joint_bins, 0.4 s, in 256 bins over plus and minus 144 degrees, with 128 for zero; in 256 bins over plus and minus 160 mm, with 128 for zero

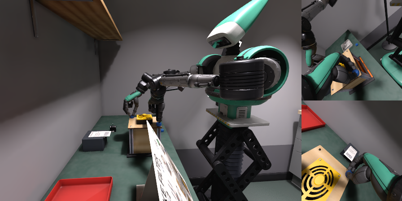R joints 78 43 -82 106 50 -71 58, 520 -95 187, -1 -2 -100, 99 16 -1, 4, tips 18 39 124, 23 58 126, 6 58 125, -10 40 66, -21 39 60. L joints 89 49 -94 114 106 -54 -35, 376 39 195, 0 1 -100, 4 100 1, 8, tips 15 -36 125, 24 -58 126, 6 -59 126, -10 -40 66, -21 -39 60. Torso joints 366. Base. Camera 473 798 450, -7 -98 -21, -100 7 0

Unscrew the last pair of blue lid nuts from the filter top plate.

128 129 130 118 158 139 74 28 126 126 129 128 128 128 128 128 128 128 128 128 128 128 128 125 116 132 113 138 105 92 21 128 128 128 128 128 128 128 128 128 128 128 128 128 128 128 128 128 128 128
